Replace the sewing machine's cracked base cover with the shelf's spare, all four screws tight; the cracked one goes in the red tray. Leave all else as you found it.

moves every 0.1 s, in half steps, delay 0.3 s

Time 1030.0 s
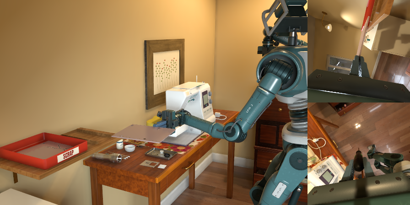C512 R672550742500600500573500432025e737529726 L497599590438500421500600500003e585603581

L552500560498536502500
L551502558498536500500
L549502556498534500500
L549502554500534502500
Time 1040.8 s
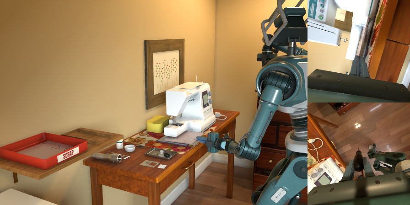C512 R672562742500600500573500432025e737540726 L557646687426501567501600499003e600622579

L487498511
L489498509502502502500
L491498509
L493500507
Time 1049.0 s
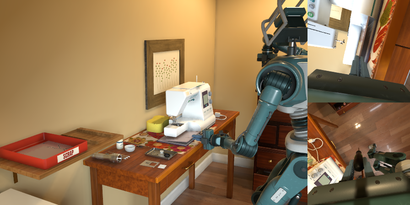C512 R672562742500600500573500432025e737540726 L552646693426508567507600496003e599621584

hold
hold
L498500502
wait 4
L498500500
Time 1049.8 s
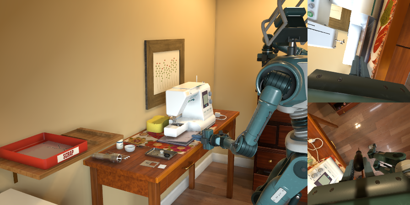C512 R672562742500600500573500432025e737540726 L552646693426508567507600496003e599621584

hold
hold
hold
hold
L498500502
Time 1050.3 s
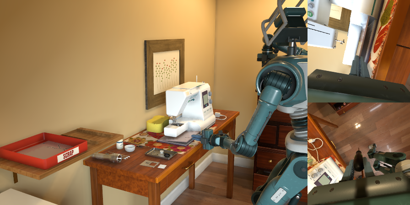C512 R672562742500600500573500432025e737540726 L552646693426508567507600496003e598621584

hold
hold
hold
hold
hold
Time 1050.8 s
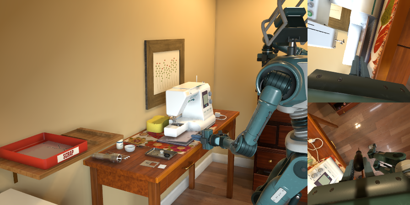C512 R672562742500600500573500432025e737540726 L551646693426508567507600496003e598621585

hold
L500498500
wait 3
L500500500
hold
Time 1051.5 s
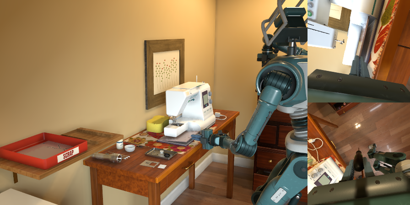C512 R672562742500600500573500432025e737540726 L551646693426508567508600496003e598621585

hold
L498500500
hold
hold
hold
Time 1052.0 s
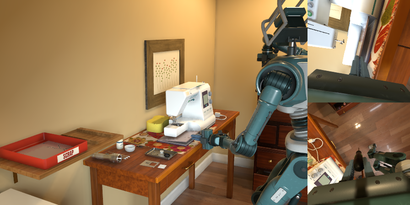C512 R672562742500600500573500432025e737540726 L551646693426508567507600496003e598621585

L498500502
hold
hold
R500500500
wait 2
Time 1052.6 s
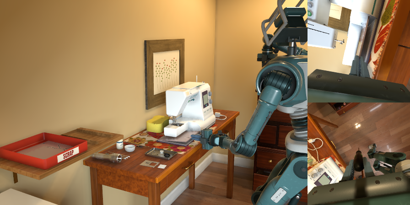C512 R672562742500600500573500432025e737540726 L551646694426508567507600496003e598621585

hold
L496498502
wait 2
L498500500
L500500500
hold
L502498500
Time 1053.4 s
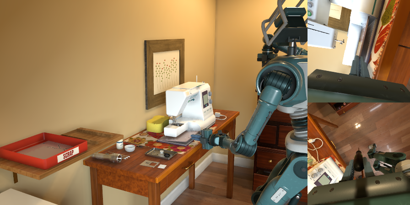C512 R672562742500600500573500432025e738540726 L551646693426508567507600496003e598621585

hold
hold
L500500500
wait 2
L500496500498500502510
L500494500494500503500e492496501
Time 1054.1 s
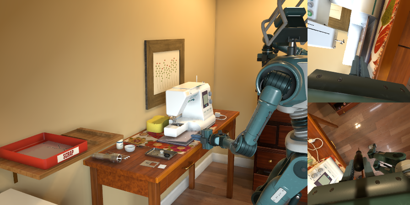C512 R672562742500600500573500432025e737540726 L551646693426508567508600496003e598621585

L498496500489496493500
L496498500484492483500
L498498502482490478500
L500500502482488478504
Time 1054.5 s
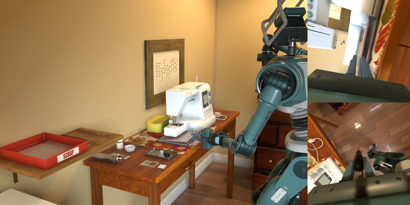C512 R672562742500600500573500432025e738540726 L551645693426512566509599492013e598620585

L500502500482488478500
L498502500482490476500
L498500500484490475500
L500500500484490477503
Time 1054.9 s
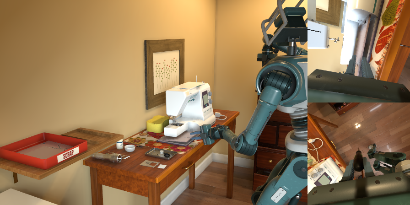C512 R672562742500600500573500432025e738540726 L550645694424530558524595481017e599621587

L498500502484490477500
L498502502484490475500
L498502500486488473500
L498502500488490477500
